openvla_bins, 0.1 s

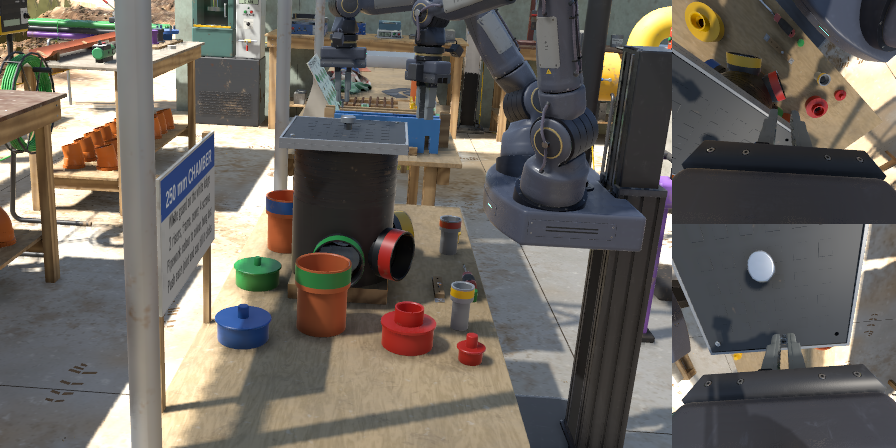R 17 -318 1993, -2 96 27, -100 -4 8, 9. L 204 -254 1841, -4 97 25, 52 23 -82, 18. Base. Camera 1420, 4 -95 -30

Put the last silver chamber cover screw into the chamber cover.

111 126 133 129 127 128 0 134 140 136 129 114 124 42 128 128 128
